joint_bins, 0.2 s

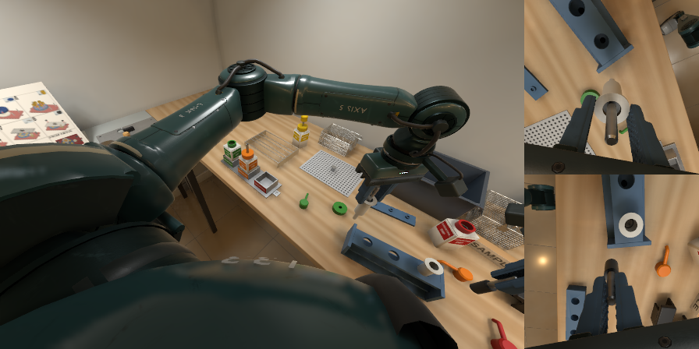R joints 103 64 -102 120 -85 87 -43, 387 -264 195, 0 0 -100, 99 15 0, 9. L joints 93 9 -89 88 -87 91 -61, 438 -32 203, 0 0 -100, -66 76 0, 35. Torso joints 470. Base. Camera 96 44 538, 57 38 -73, 55 -83 0

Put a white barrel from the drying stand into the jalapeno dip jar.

122 103 130 113 128 124 137 18 131 158 131 146 131 133 117 74 128 128 128 128
